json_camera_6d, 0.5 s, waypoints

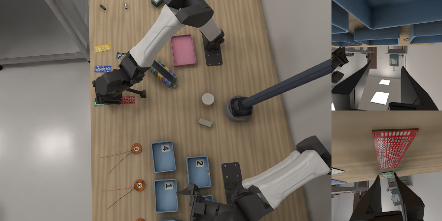R -229 -46 929, -69 31 66, 22 95 -21, 36. L 38 311 758, -91 -2 42, -21 88 -42, 75. Camera 905, 1 -24 -97
{"right": {"position": [-0.229, -0.046, 0.929], "rotation": [0.690, 0.003, 0.724, 0.221, 0.951, -0.214], "gripper": 0.036}, "left": {"position": [0.038, 0.311, 0.758], "rotation": [0.360, 0.466, 0.808, -0.211, 0.884, -0.416], "gripper": 0.075}}

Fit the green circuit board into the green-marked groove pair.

{"right": {"position": [-0.230, -0.044, 0.929], "rotation": [0.686, 0.009, 0.727, 0.220, 0.951, -0.219], "gripper": 0.019}, "left": {"position": [0.038, 0.311, 0.758], "rotation": [0.360, 0.466, 0.808, -0.211, 0.884, -0.416], "gripper": 0.075}}
